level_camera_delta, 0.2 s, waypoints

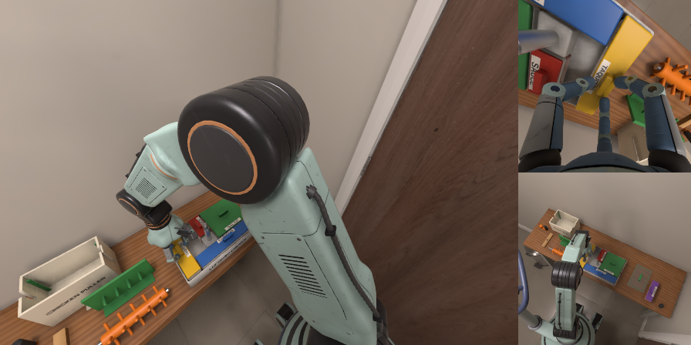R -259 552 279, 1 100 1, -72 1 -69, 34, tips 0 -25 147, 21 13 146, -22 13 147. Base. Head -45 40. Camera 635, 0 65 76, 100 0 0

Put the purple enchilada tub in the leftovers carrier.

R507462505502499501501t500499499i500500500m500500499 B500500500
